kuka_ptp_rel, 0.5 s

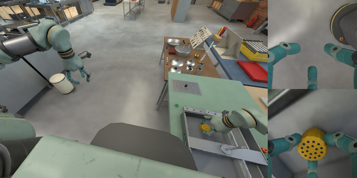R joints 71 79 -103 114 -124 65 -8, 358 -412 48, 8 10 -99, -87 -48 -12, 40, tips 0 -28 145, 24 15 146, -24 15 146. L joints 107 71 -97 114 -121 118 -86, 409 384 290, 0 0 -100, 0 -100 0, 46, tips 0 31 147, 27 -16 147, -27 -15 147. Torso joints 481. Base. Camera 99 15 661, 62 12 -78, 20 -98 0

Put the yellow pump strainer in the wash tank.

R: PTP_REL {A1 -2.27, A2 -1.51, A3 -0.40, A4 -2.08, A5 -0.32, A6 -2.90, A7 1.16}
R: GRIP(25.1)
L: PTP_REL {A1 -0.04, A2 -0.16, A3 -0.01, A4 -0.14, A5 0.01, A6 -0.01, A7 0.01}
L: GRIP(45.4)
